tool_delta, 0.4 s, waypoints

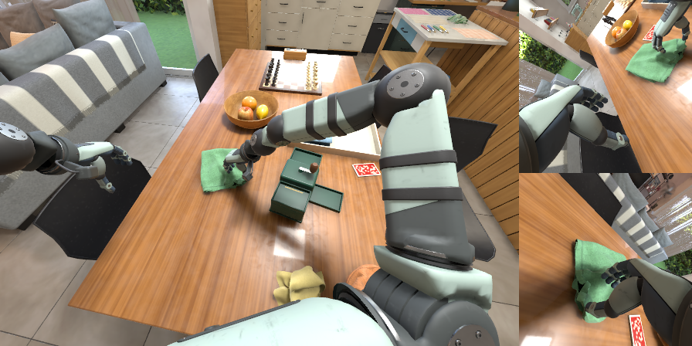R -78 507 393, 0 100 -1, -87 1 49, 49, tips 13 9 105, 18 70 105, 3 70 105, -10 70 102. L -328 345 265, 0 100 -1, 0 -1 -100, 66, tips 12 0 104, 17 -78 105, 3 -79 105, -11 -79 102. Base. Head -15 52. Camera 1310, 0 79 61, 100 0 0

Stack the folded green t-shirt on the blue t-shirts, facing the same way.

R492500459500499509500t500500500i500500500m500500500r499500500 L500500500t500500500i500499500m500499500r500500500 E501500
